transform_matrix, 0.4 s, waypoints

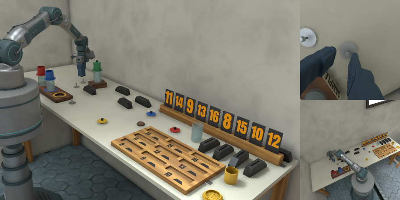R 615 396 63, 0 1 -100, 75 66 0, 28. Base. Camera -262 -1631 740, 55 75 -37, 81 -58 3
matrix: -0.658 0.753 0.001 0.615 0.753 0.658 0.006 0.396 0.004 0.005 -1.000 0.063; gripper: 0.028
base: 0.000 0.000 0.000

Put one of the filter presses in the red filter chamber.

matrix: -0.642 0.766 0.003 0.619 0.766 0.642 0.002 0.399 0.000 0.003 -1.000 0.021
